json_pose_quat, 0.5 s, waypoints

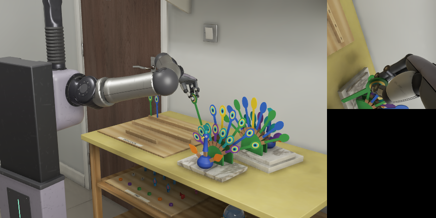R 464 -330 225, 1 -44 -90, 99 -12 7, 0, tips 12 34 103, 20 42 105, 5 44 105, -9 35 47. Base. Camera -975 -1233 660, 78 57 -27, 59 -81 -1
{"arm": {"position": [0.464, -0.330, 0.225], "rotation": [0.174, 0.736, 0.638, -0.144], "gripper": 0.000, "thumb": [0.012, 0.034, 0.103], "index": [0.020, 0.042, 0.105], "middle": [0.005, 0.044, 0.105], "ring": [-0.009, 0.035, 0.047]}, "base": [0.000, 0.000, 0.000]}

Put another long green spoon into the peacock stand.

{"arm": {"position": [0.420, -0.394, 0.212], "rotation": [0.203, 0.726, 0.634, -0.176], "thumb": [0.018, 0.068, 0.080], "index": [0.014, 0.023, 0.095], "middle": [0.004, 0.026, 0.094]}}
